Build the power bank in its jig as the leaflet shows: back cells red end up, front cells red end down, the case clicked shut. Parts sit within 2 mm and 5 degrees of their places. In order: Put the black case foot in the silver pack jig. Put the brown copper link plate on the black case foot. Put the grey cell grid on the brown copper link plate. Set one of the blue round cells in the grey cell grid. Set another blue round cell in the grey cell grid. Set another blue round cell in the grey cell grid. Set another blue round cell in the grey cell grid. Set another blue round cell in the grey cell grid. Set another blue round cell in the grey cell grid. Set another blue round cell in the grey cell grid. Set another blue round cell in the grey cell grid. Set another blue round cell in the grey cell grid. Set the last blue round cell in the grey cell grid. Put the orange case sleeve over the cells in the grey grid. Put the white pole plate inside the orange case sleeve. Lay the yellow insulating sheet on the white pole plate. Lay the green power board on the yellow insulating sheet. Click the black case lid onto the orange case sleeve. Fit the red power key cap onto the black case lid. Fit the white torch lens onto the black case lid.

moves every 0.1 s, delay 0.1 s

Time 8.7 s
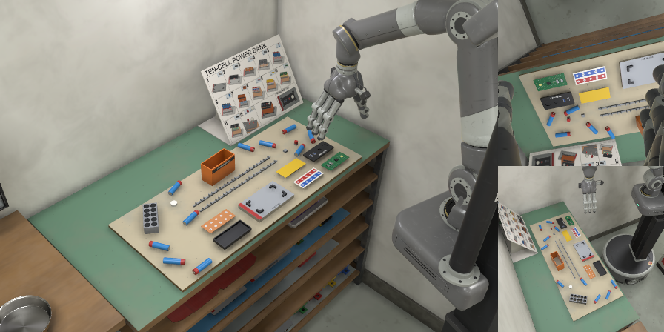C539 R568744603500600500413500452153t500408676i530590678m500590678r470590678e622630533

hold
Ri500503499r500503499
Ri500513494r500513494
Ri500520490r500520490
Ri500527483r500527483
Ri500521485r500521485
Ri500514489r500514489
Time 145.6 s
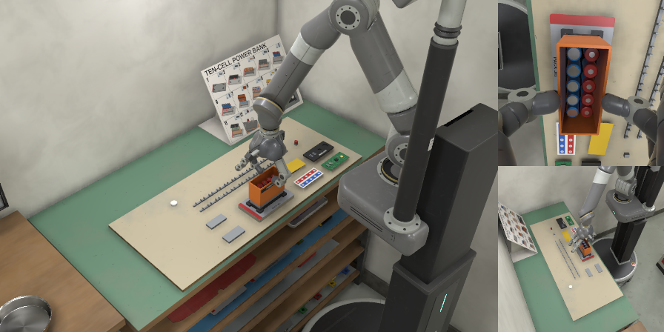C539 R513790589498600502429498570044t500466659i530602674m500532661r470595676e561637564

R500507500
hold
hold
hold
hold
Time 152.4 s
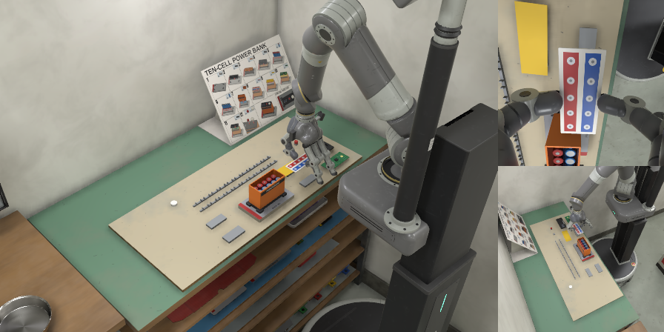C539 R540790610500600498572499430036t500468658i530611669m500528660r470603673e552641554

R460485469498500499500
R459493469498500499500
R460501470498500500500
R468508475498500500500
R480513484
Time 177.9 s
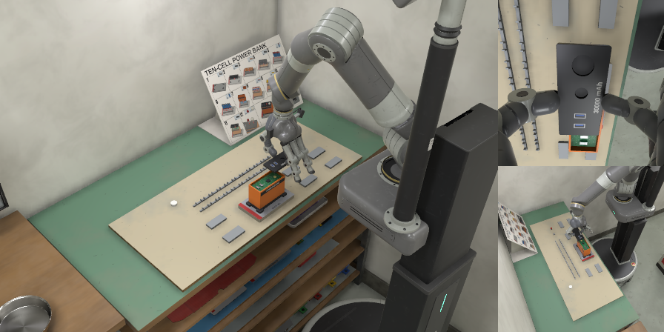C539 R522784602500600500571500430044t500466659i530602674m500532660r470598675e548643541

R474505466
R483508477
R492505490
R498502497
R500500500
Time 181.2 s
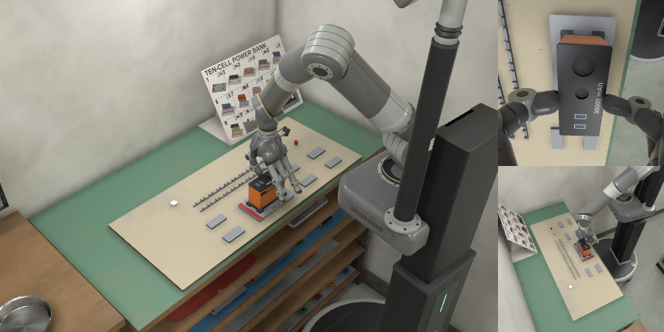C539 R512791589501600499571499429044t500466658i530608670m500533660r470595676e543649531

R500500500500500499500t500513495m500479492e502499502
R500499501t500504498m500493498e502498503
Rt500499500m500501500e500499501
Rt500498500m500502501
Rt500496500m500503503
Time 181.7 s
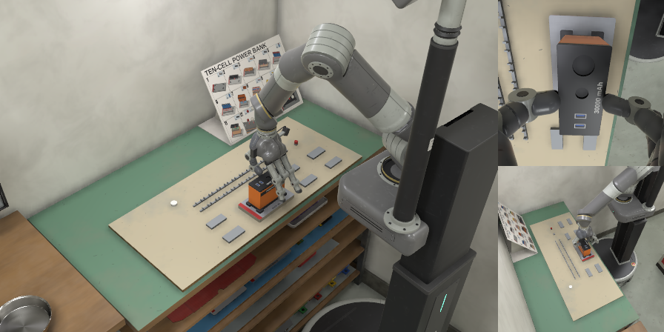C539 R512791589502600499571498429044t500466658i530608670m500533660r470595676e543649532

Rt500496501i500502499m500502502r500504498
Ri500506496m500501500r500510495
hold
R500499500i500506496r500509496
R500493500500498500500i500506495r500513492
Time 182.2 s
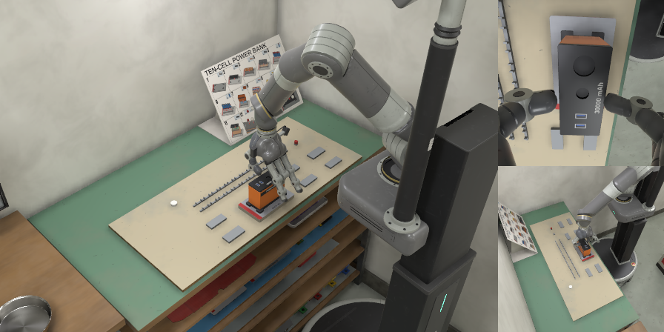C539 R512791589502600499571498429050t500462659i530612668m500535662r470603672e543649532

R501487503500494500500t500505499i500512490m500496499r500520486
R506488515500485501500t500513499m500488499
R512492529499475501500t500512499
R517497542499470500500i500503497m500488499
R519500551500469500500t500505499m500494499
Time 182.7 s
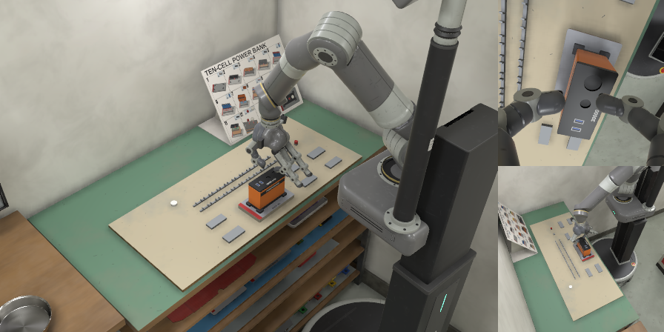C539 R516786598501600499588499452030t500472659i530624658m500525661r470623659e547644538

R521504554500470501500m500495500
R521506555500471501500
R522508556500472500500t500503500
R522509555500473501500t500504500
R521510555501474501500t500500499m500498499
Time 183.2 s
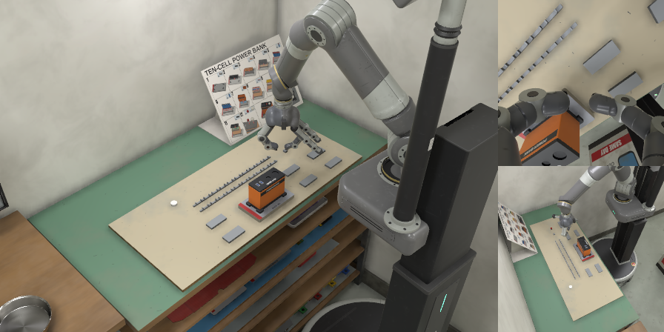C539 R527789629501600499600499507020t500476658i530625657m500519660r470623659e547646564

R522512555501474501500t500503498i500496504m500493497r500499500
R521514554501473501500t500502500i500500501m500500499r500502498
R521516553501473501500m500502501r500503497
R519519548501474501500i500501499r500503497
R516521541501477500500r500505496
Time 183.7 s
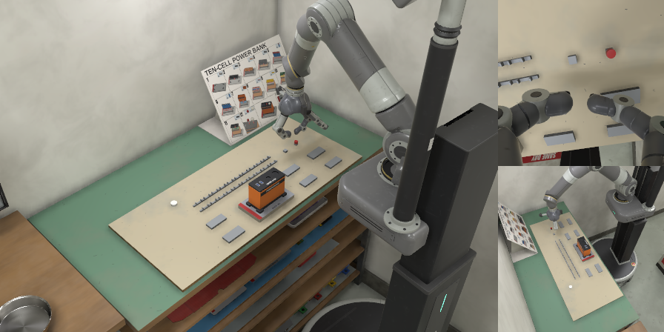C539 R538797658500600499583500556015t500479658i530623658m500517660r470621660e551654590

R511521528501485500500i500502498
R505519515500493501500
R502511505
R500503501501500500500
Rr500502498
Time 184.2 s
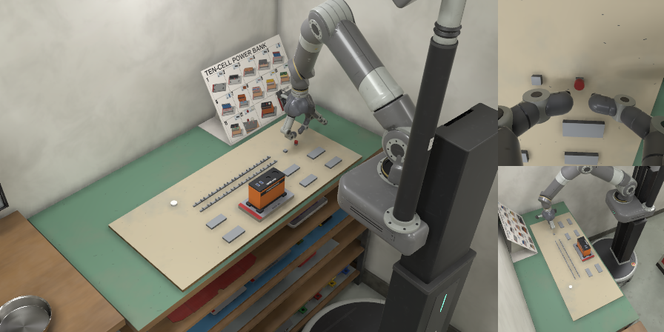C539 R542806669500600499571501571016t500479658i530623659m500518660r470624658e554663604

hold
R500501500
R500507499
R500513499
R500515499
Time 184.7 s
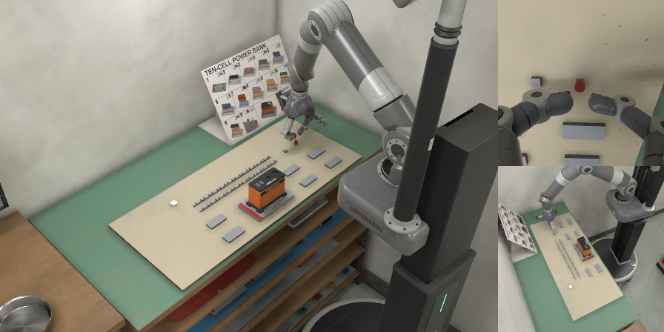C539 R542808669500600500571500571016t500479658i530623659m500518660r470623659e553664604

R500513500
R500510500
R500506500t500504500i500502498m500497500r500502498
Rt500505500m500495500
R500501500t500505500m500495500
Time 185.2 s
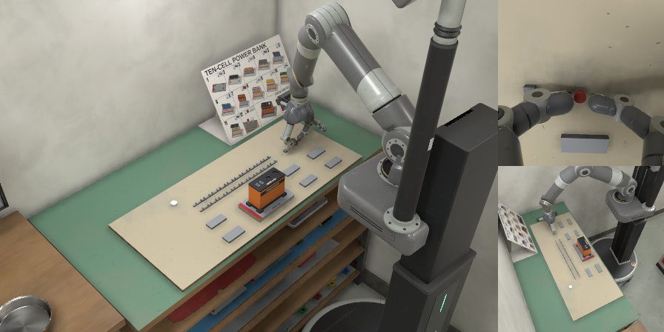C539 R542813669500600500571500571013t500481658i530623659m500517660r470623659e552668607

Rt500504500m500495500
Rt500499500m500499500
R500500500t500500499i500501499m500497498r500501499
R500499500t500502498i500497502m500495497r500497502
R499489498501496500500i500494505r500494505
R498476495501491499500t500503498i500494505r500494505
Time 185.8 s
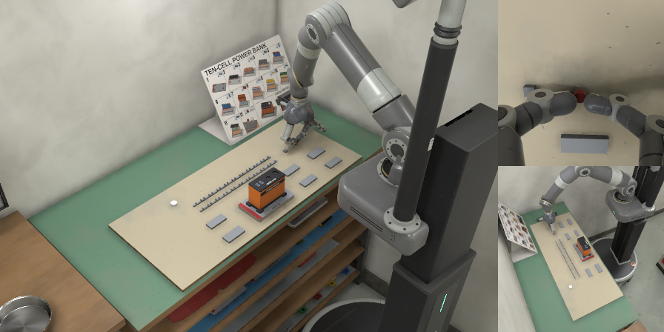C539 R542813669500600500571500571007t500483658i530620661m500513660r470620661e552668607

R493465481501482498500i500496503r500496503
R487461465502472497500
R482464452502468496500i500498501r500498501
R479471445501468495500i500498501r500498501
R478478441501469494500i500497502r500497502
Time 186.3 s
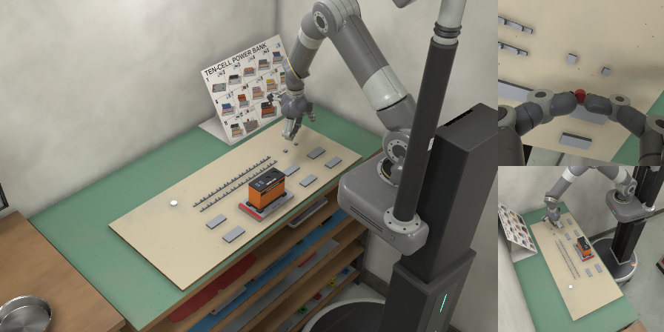C539 R537796655503600504538495592007t500483658i530612667m500513660r470612668e556652592

R477482440501469494500i500495503r500495503
R477485439500470494500
R477488439499470494500
R477492439499470493500i500496502r500496502
R477494439499470493500
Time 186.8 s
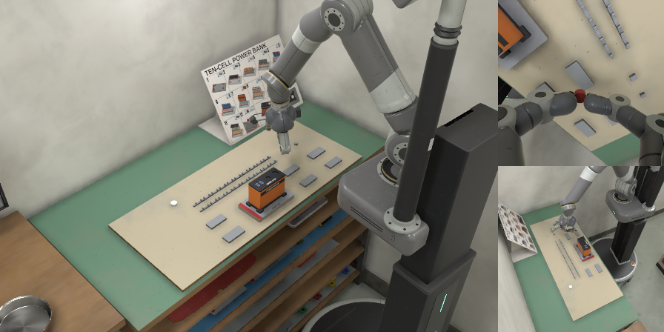C539 R525786623508599510480492598007t500483658i530606671m500513660r470606671e558640568

R478497441498470493500i500496502r500496502
R480501446498471493500i500496502r500496502
R485505460499479495500
R491508476499489497500
R496506489499495498500
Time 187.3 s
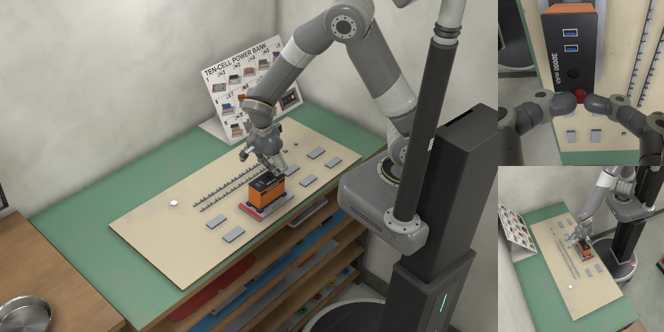C539 R514785593514598515432498574007t500483658i530601673m500513660r470601673e557638555

hold
hold
R501500500499501501500
hold
hold
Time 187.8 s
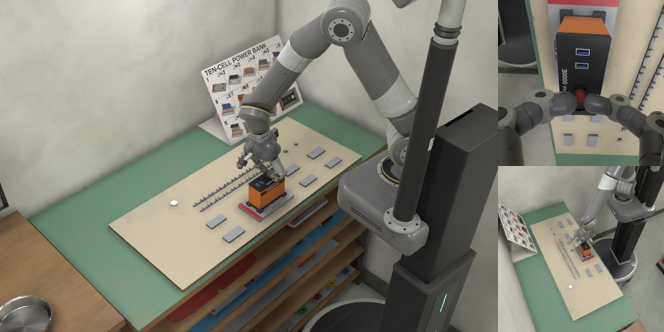C539 R513787590514598515429500571007t500483658i530600674m500513660r470600674e555639554

R500503500
R500505500
R500505501
R499503500
hold
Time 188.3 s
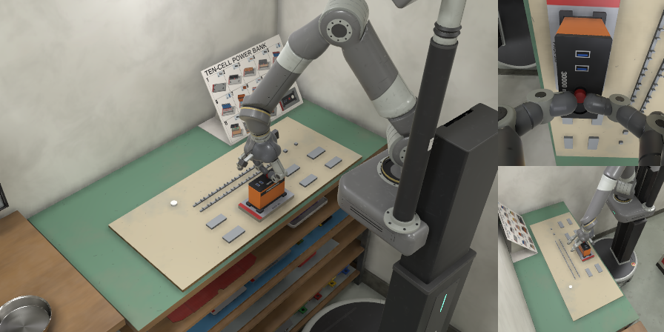C539 R513788591514598514430500571007t500483658i530600674m500513660r470600674e554640555

R499501499499500501500
R500501500497500503500
R501501500495500505500
R501501501493500508500
R501501502491500509500
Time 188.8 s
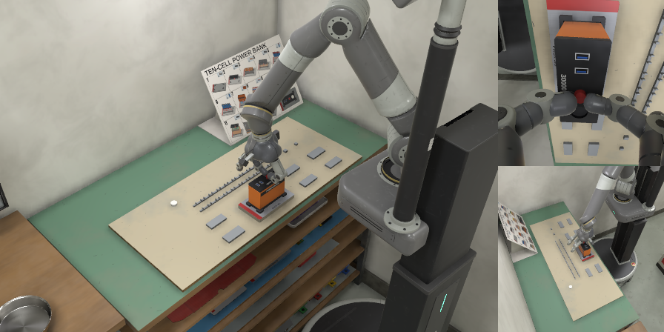C539 R513789590510599510430500571007t500483658i530600674m500513660r470600674e556639557

R502501502490500509500
R502501502491500509500
R502501501495500506500
R501501501
R500501500501500498500
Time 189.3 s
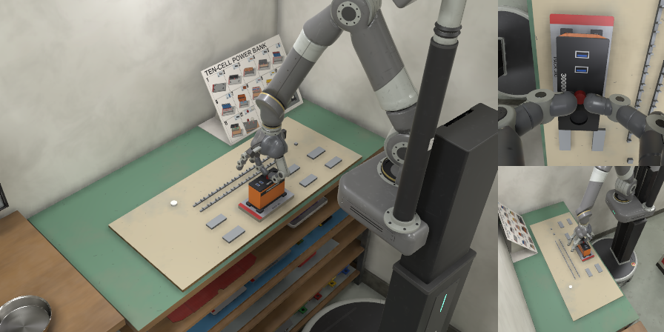C539 R513790590496600496429500571007t500483658i530600674m500513660r470600674e563637568

R500501500503500496500
hold
hold
hold
R500503501t500505498i500501499m500492497r500501499
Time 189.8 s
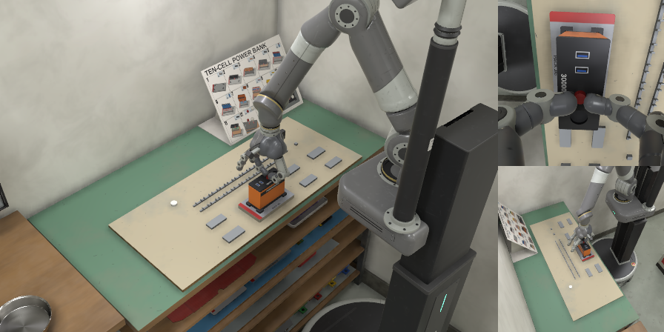C539 R513790590499600499429500571007t500483657i530600674m500513660r470600674e561637566

R500505501t500508496i500499500m500488494r500499500
R501506501i500498501m500487494r500498501
R501507501i500496502r500496502
Ri500496502m500487494r500496502
hold
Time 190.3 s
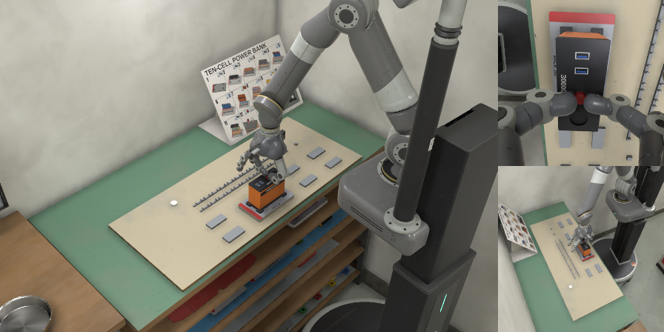C539 R513790590499600499429500571007t500483657i530599674m500513659r470598674e561638567

hold
R500503500
R500500500t500506497i500499501m500490495
R500499500t500502499i500499500m500496499
Rt500499500i500501500m500501500
Ri500501499
hold
Ri500508496m500502500r500508496
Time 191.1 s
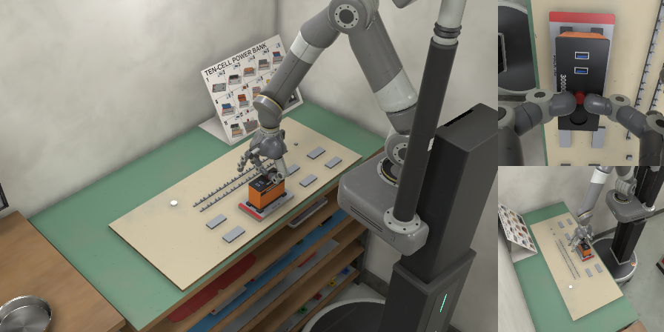C539 R513790590499600499429500571008t500483658i530596675m500513659r470596676e561638566

R499498500i500515491m500502500r500518490
R496491500i500517490r500520488
R489484500t500496500i500515490m500505500r500517488
R471488499501500499500t500493500i500511492m500507500r500512491
R453496498i500509493r500508494
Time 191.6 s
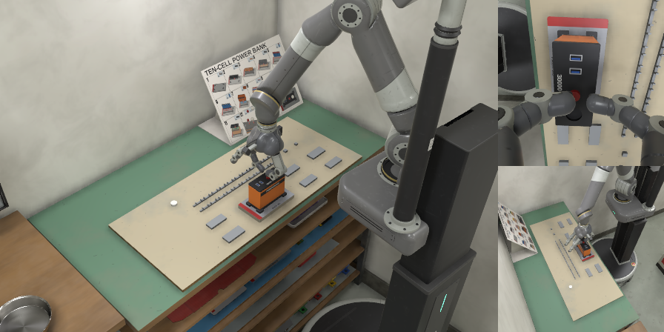C539 R509785590499600499429500571014t500481657i530616664m500517659r470618662e563636565

R443504497i500507495
R441507498r500501499
R442509498i500502498
R442510498r500501499
R442513497i500501499r500503498
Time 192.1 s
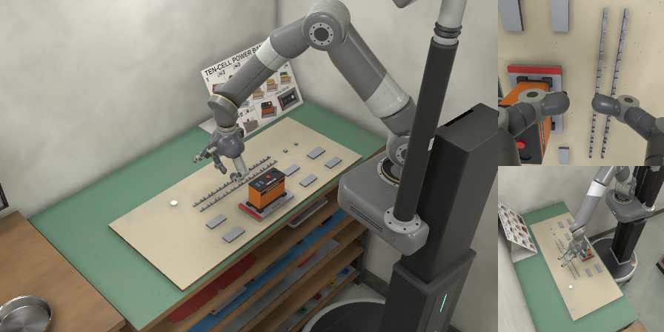C539 R478788589501600499429501571023t500475657i530623659m500522660r470622659e546648565

R443514497i500503497
R444517498i500503497r500502498
R445519498i500504496r500501499
R449523498
R455526499
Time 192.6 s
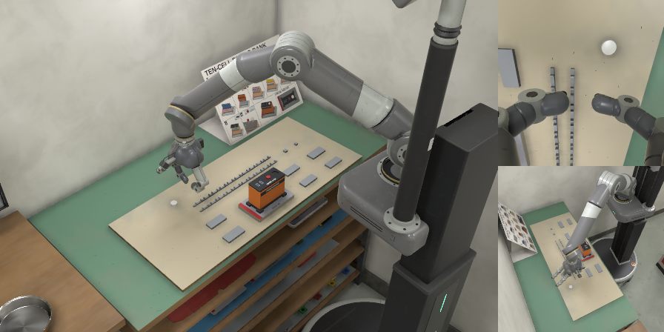C539 R447797587501600499429501571024t500475657i530621661m500522660r470625657e526669565

R469526499
R483522499
R494512500
R499503501
hold
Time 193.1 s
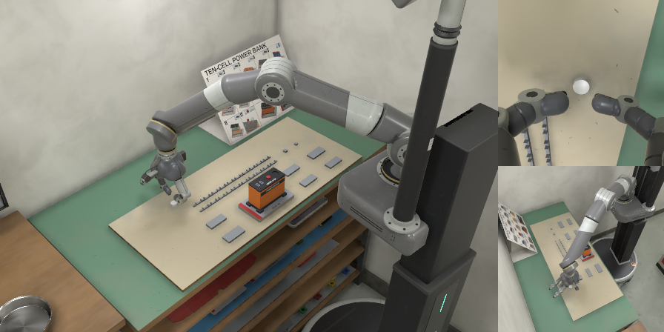C539 R436808586500600500429501571024t500475657i530621660m500522660r470625657e517687565

hold
R500506500
R500513501
R500515501
R500513500
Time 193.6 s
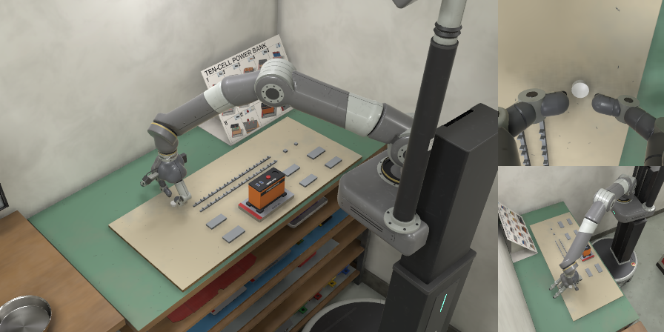C539 R436811587500600500429500571024t500475657i530621660m500522660r470625657e517688565

R500509500501499500500
R500506500t500504500i500504497m500496500
R500503500500500500500t500505500
Rm500496500
Rt500504500m500496500
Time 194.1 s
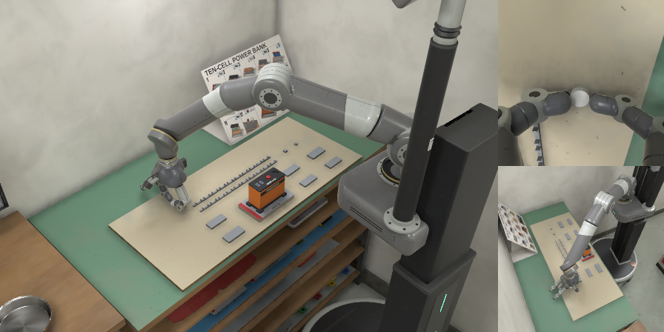C539 R436815587500600500429500570017t500478657i530624658m500519660r470625657e515692565

Rm500496500
R500500500t500499500m500500501
Rt500500499i500498502m500497498r500497502
Rt500501498i500493506m500496497r500493506
R501498500m500496498r500493506
R502487500t500503499i500492506m500495499r500492506
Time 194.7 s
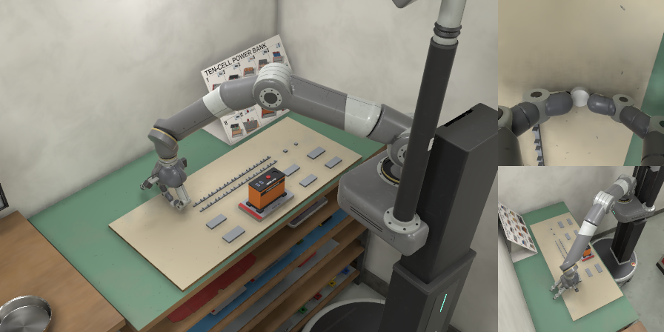C539 R435815587500600500429500570015t500479658i530623659m500517659r470622659e515692565

R506474501501500499500i500492506m500496499r500492506
R521463502i500492506r500492506
R537459503502500498500t500504499i500492505m500495498r500492505
R549462506502500497500i500493504r500492505
R556470506502500497500i500494503r500493504
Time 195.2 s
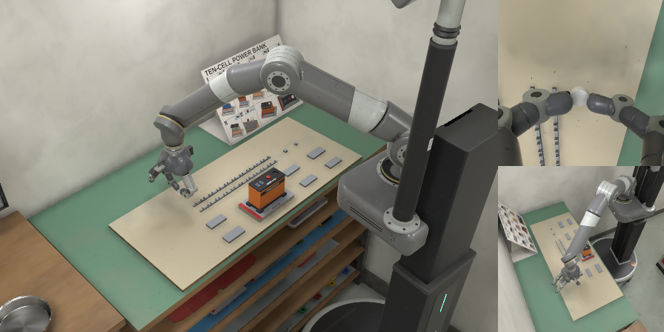C539 R444801588501600502429499570014t500479658i530610668m500516660r470610668e522676564

R560477506502501497500i500494503r500493504
R563480506502501496500i500494503
R564484506502500496500
R564487507502500496500
R564490507502500496500
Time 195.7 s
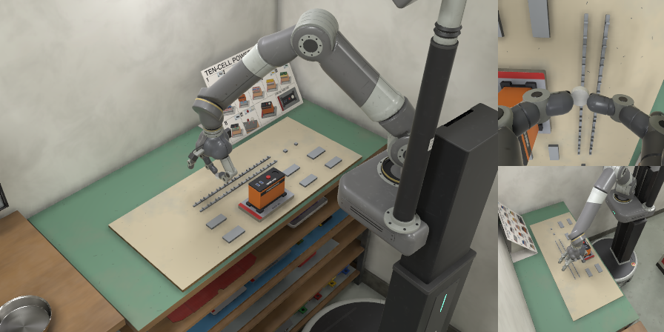C539 R477788591505600506429499571014t500479658i530601673m500517660r470601674e541651561

R564492507502500496500
R563496507502500496500
R560500506502501497500
R546505505502501497500
R530507503
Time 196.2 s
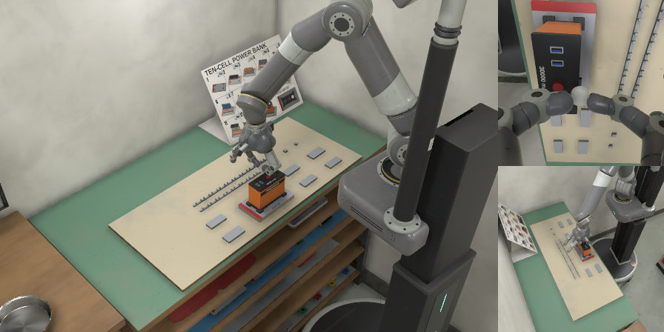C539 R511784595509599510429499571014t500479658i530600673m500517660r470600674e558638559

R514506501
hold
R501500500
hold
hold
R500503500500500499500
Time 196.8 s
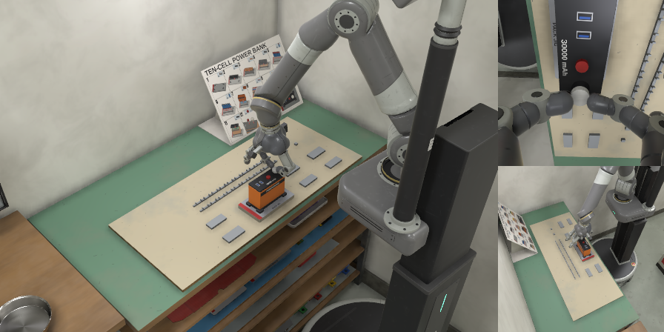C539 R519786596511599511429500571014t500479658i530600673m500517660r470600674e560637559

R500506500499500498500
R499506501
R499503501500500500500
R500501500
R500500499500500501500
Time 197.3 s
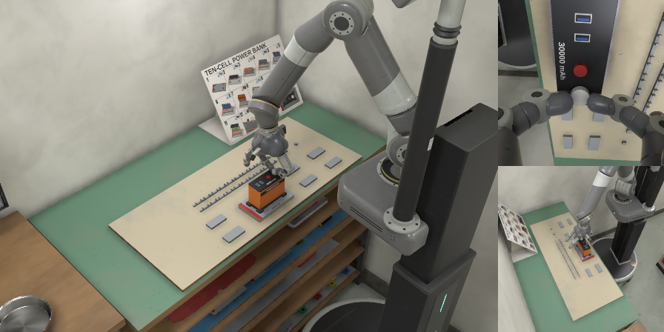C539 R519789596513599510429502571014t500479658i530600673m500517660r470600674e557638560

R499501499498500502500
R500501500496500504500
R501501501495500506500
R501501501493500507500
R502501501492500507500
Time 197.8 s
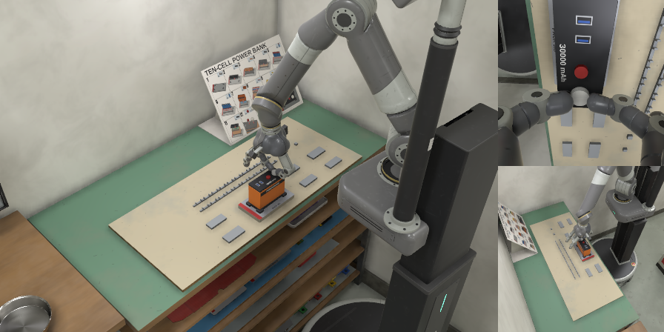C539 R519789596507600506429501571014t500479658i530600673m500517660r470600674e560638564

R502501502492500507500
R501501501495500505500
R501502500
R500502500502500499500
R500501500504500496500
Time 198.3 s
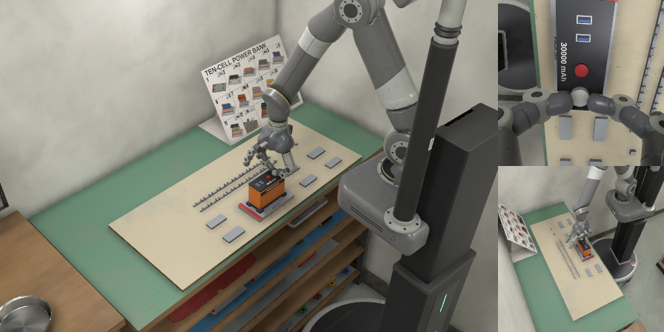C539 R519790596498600496429501571014t500479658i530600673m500517660r470600674e565637571

hold
hold
hold
R501503500t500506496i500501500m500492496r500501499
R500505500t500509495m500487494r500500499
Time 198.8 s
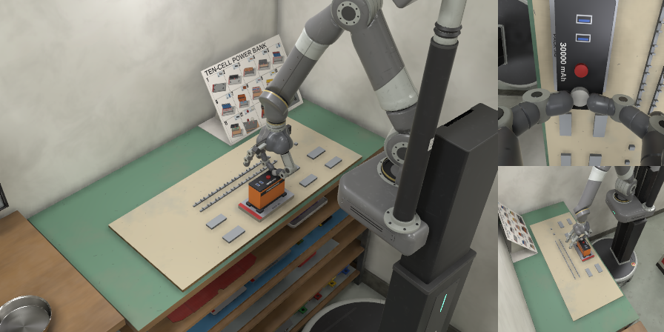C539 R519790596501600499429501571014t500479658i530600673m500517660r470600674e563637569

R500507500i500498501r500498501
R500508500i500495502r500496502
Ri500495502
Rm500486494r500497502
hold
